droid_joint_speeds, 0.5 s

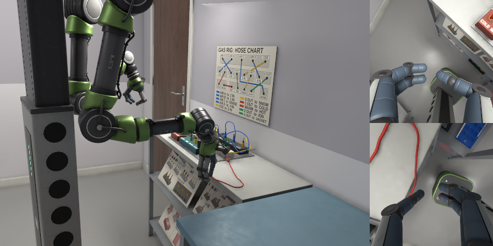R joints 11 -21 114 25 -61 138, 386 -243 879, 1 -2 -100, -91 -42 0, 27, tips 0 -23 145, 12 22 147, -12 21 147. L joints 26 -14 140 27 -110 100, 358 341 1058, 11 33 -94, 48 -84 -24, 16, tips 0 17 130, 12 -16 131, -12 -16 130. Torso joints 743. Base. Camera -279 -1016 1334, 56 79 -24, 82 -57 3

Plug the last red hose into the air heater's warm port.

[0.30, 0.25, -0.05, 0.36, -0.62, -0.74, 0.94, 0.000, 0.014, -0.001, 0.000, -0.012, -0.002, 0.000, -0.012, -0.001, 0.00, 0.00, 0.00, 0.00, 0.00, 0.00, 0.87, 0.000, 0.000, 0.000, 0.000, 0.000, 0.000, 0.000, 0.000, 0.000, 0.000, 0.000, 0.000, 0.000]
